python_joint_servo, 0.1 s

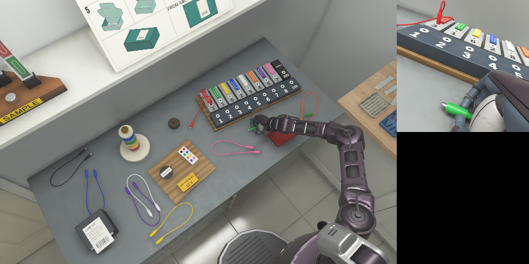R joints 71 55 -107 76 56 -16 72, 578 -290 8, 9 36 -93, 97 -25 0, 3, tips 14 27 90, 15 48 92, 6 37 57, -8 34 51, -17 33 46. Torso joints 790. Base. Camera 229 253 1261, 35 -23 -91, -58 -81 -2
arm.servo_j([1.243, 0.957, -1.875, 1.325, 0.983, -0.286, 1.250])
arm.gripper.move(0.003)
arm.move_thumb(0.014, 0.027, 0.090)
arm.move_index(0.015, 0.048, 0.092)
arm.move_middle(0.006, 0.037, 0.057)
arm.move_ring(-0.008, 0.034, 0.051)
arm.move_little(-0.017, 0.033, 0.046)
torso.move(0.790)
base.move(0.000, 0.000, 0.000)

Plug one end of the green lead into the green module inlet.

arm.servo_j([1.293, 0.966, -1.905, 1.353, 1.017, -0.316, 1.198])
arm.gripper.move(0.000)
arm.move_thumb(0.015, 0.037, 0.085)
arm.move_index(0.017, 0.038, 0.086)
arm.move_ring(-0.008, 0.035, 0.050)
arm.move_little(-0.018, 0.034, 0.046)
